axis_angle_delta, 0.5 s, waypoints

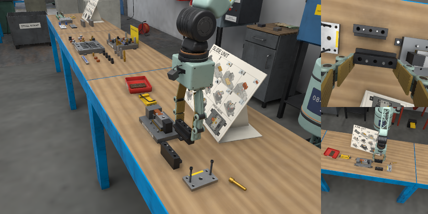R 896 14 108, 0 -1 -100, 0 -100 1, 95. Camera 1316 643 580, -40 -79 -47, -90 44 1

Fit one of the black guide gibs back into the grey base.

position: -3.6 -14.9 2.0; rotation: 0.83 0.55 -0.13 0.4; gripper: 8.6
